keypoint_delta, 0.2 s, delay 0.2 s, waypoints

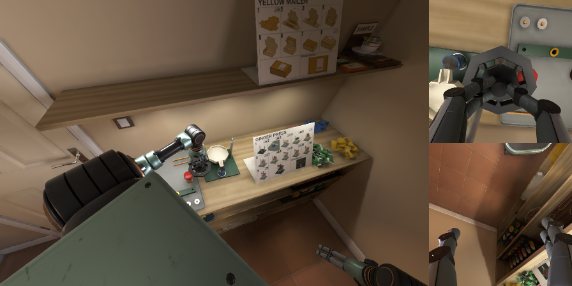R 447 669 18, 17 97 19, -75 0 66, 126, tips 0 -75 146, 12 74 147, -12 74 147. L -85 684 454, 0 100 0, -94 0 -34, 16, tips 0 17 145, 12 -16 146, -12 -16 146. Base. Head 41 48. Camera 1705, 0 74 67, 100 0 0

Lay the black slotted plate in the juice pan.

R501500500500500500500500500 L594484488512499511487499489t500476488i500519492m500519492 B500500499 E499500
